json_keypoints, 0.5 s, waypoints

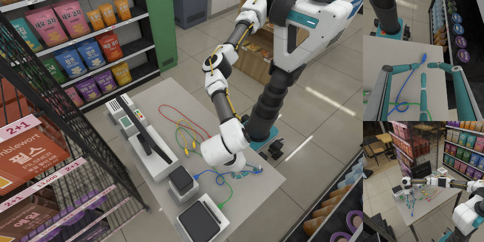R 475 239 74, -53 22 -82, 40 92 -1, 25, tips 0 -19 199, 16 9 200, -16 10 199. Base. Camera 831 341 801, -30 -52 -80, -82 56 -6
{"arm": {"points": [538.3, 211.8, 172.5, 466.0, 217.9, 74.3, 484.0, 259.3, 74.0], "thumb": [0.0, -19.2, 199.3], "index": [16.4, 9.4, 199.6], "middle": [-16.2, 9.6, 199.0]}, "base": [0.0, 0.0, 0.000]}

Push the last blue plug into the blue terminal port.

{"arm": {"points": [521.5, 235.9, 156.3, 448.7, 234.1, 58.3, 461.3, 277.4, 58.6], "index": [16.3, 9.3, 199.7], "middle": [-15.5, 9.6, 198.9]}, "base": [-0.1, 0.1, 0.000]}
